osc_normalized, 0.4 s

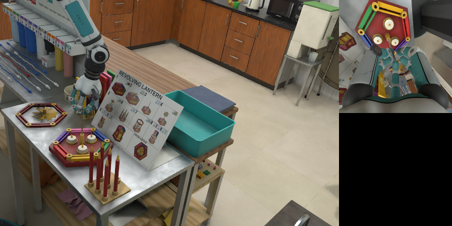R 453 -204 1004, -18 14 -97, -24 96 18, 23, tips 0 -19 146, 18 -6 147, 11 16 147, -11 16 146, -18 -6 146. Base. Camera -258 -1159 1715, 70 51 -50, 65 -75 14

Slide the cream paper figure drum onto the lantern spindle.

[0.071, 0.118, 0.196, -0.011, -0.011, -0.014, 0.59, 0.000, -0.034, 0.000, 0.026, -0.006, 0.000, 0.018, 0.024, 0.005, -0.020, 0.025, 0.000, -0.033, -0.005, 0.001, 0.000, 0.000, 0.000]
